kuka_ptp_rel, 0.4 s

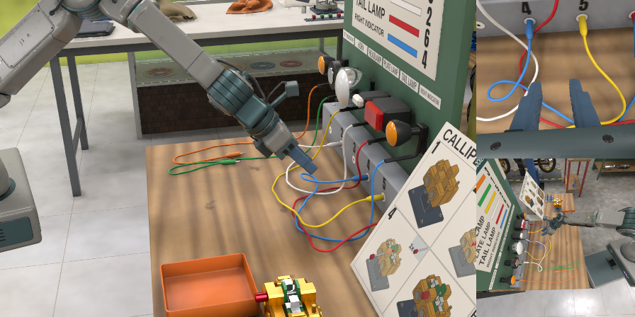R joints 8 46 -37 90 -95 -32 -82, 686 -341 107, 65 -18 -74, -25 -97 2, 29. Torso joints 466. Camera 128 -1277 639, 36 83 -43, 91 -41 -3

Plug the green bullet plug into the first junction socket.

PTP_REL {A1 -8.24, A2 -6.61, A3 3.12, A4 14.68, A5 18.45, A6 9.04, A7 -16.93}
GRIP(38.7)
